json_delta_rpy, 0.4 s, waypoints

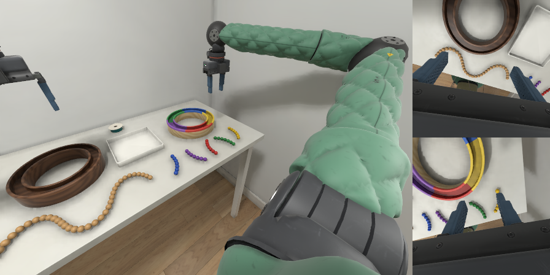R 574 -616 204, 0 0 -100, -22 -97 0, 52. L 685 -9 261, 0 0 -100, 0 -100 0, 110. Camera 120 -69 431, 56 -60 -58, -73 -69 0

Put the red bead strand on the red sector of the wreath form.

{"right": {"position": {"x": -57.2, "y": 113.6, "z": -97.8}, "rotation": {"roll": 0.2, "pitch": 0.0, "yaw": -23.6}, "grip": 0.34}, "left": {"position": {"x": 0.2, "y": 0.1, "z": -0.2}, "rotation": {"roll": 0.0, "pitch": -0.1, "yaw": 0.0}}}
